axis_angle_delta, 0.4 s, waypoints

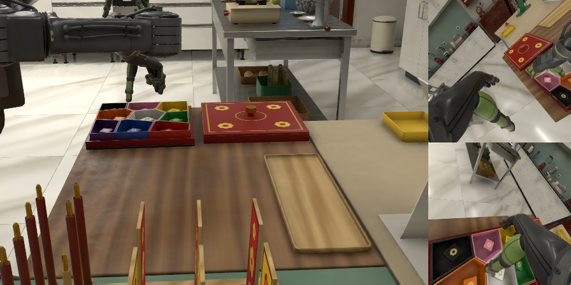R 470 105 78, 0 0 -100, 95 31 0, 96, tips 15 -10 123, 23 104 124, 5 100 126, -10 40 66, -22 39 60. L 500 275 275, 1 0 -100, -82 57 0, 96, tips 15 12 123, 21 -106 124, 4 -106 125, -13 -107 122, -28 -104 102. Base. Camera -118 -1213 495, 49 79 -37, 85 -53 -1

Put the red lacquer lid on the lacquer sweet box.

right position: 0.3 -0.2 0.5; gripper: 8.8; thumb: 0.0 1.1 0.2; index: 0.1 -1.0 0.1; middle: 0.1 -0.2 0.0; ring: 0.0 0.0 0.0; little: 0.0 0.0 0.0
left position: 0.0 0.0 0.0; rotation: 0.88 0.46 0.08 0.1
base: 0.0 0.0 0.0
